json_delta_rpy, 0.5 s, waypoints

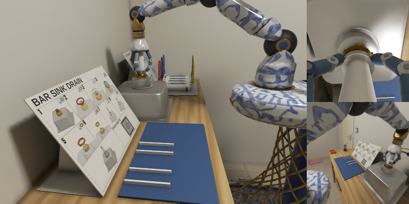R 650 -82 1013, 0 1 -100, -83 56 0, 51, tips 0 -34 146, 29 16 146, -29 17 147. Base. Camera 433 873 1202, 15 -92 -35, -99 -15 -4

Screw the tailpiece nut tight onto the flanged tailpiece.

{"arm": {"position": {"x": 0.2, "y": -0.5, "z": -5.0}, "rotation": {"roll": 0.0, "pitch": -0.1, "yaw": -6.3}, "grip": 0.26, "thumb": {"thumb_x": 0.0, "thumb_y": 7.9, "thumb_z": -1.9}, "index": {"index_x": -8.1, "index_y": -5.3, "index_z": -2.5}, "middle": {"middle_x": 8.4, "middle_y": -7.6, "middle_z": -3.1}}}
